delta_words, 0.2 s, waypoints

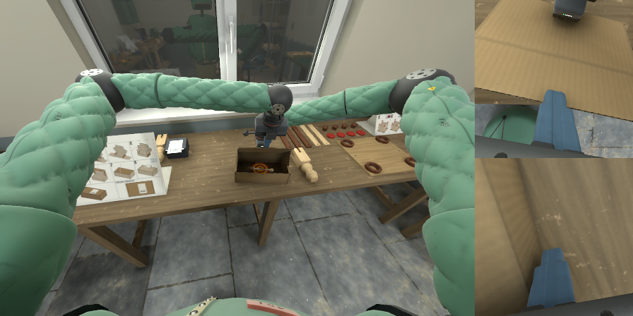R 124 616 676, 0 100 -1, 3 1 100, 0. L 119 401 505, 1 97 23, 100 0 -3, 0. Base. Head 0 43. Camera 663, 0 69 72, 100 0 0

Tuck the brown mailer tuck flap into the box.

R down 1 near 1 tipaway 0 L right 2 down 6 near 5 tipaway 0 B500500500
